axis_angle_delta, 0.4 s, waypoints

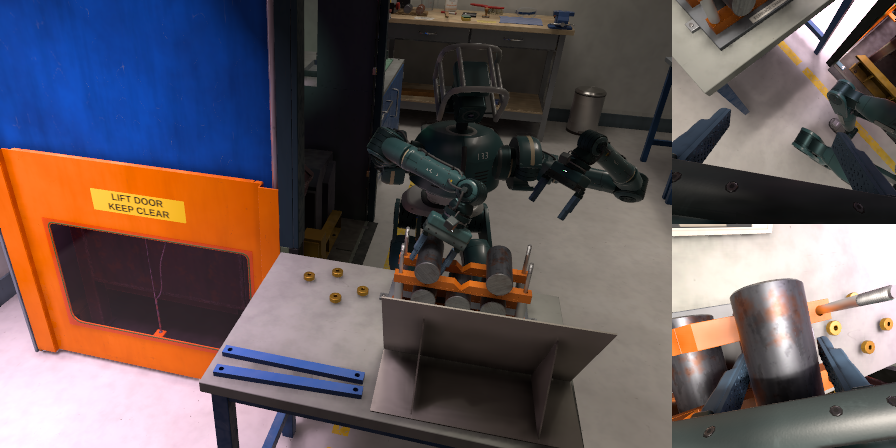R 583 -137 854, 20 -43 -88, -16 -90 41, 70. L 331 218 905, 23 -47 -85, -90 -44 0, 110. Base. Camera 1762 -314 1621, -87 -4 -49, -6 100 3

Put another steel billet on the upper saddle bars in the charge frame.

right position: -1.7 1.8 7.8; rotation: 0.44 -0.25 -0.86 1.9; gripper: 11.0
left position: 0.0 0.0 0.0
base: 0.0 0.0 0.0
